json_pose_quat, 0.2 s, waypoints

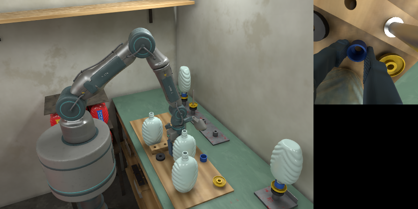R 502 -120 24, 0 -4 -100, 99 16 0, 34. Base. Camera 66 -1010 867, 30 82 -49, 93 -37 -5
{"arm": {"position": [0.502, -0.120, 0.024], "rotation": [0.015, 0.646, 0.763, -0.016], "gripper": 0.034}, "base": [0.000, 0.000, 0.000]}

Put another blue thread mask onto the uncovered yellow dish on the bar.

{"arm": {"position": [0.500, -0.120, 0.023], "gripper": 0.025}}
